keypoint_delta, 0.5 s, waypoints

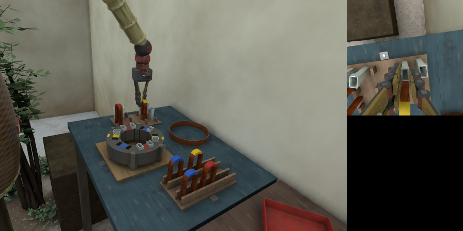R -129 425 1043, 0 100 0, 88 0 48, 15. Base. Camera 509, 4 42 91, 99 -10 0

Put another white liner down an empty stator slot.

R503390490506500502495501498 B500500500
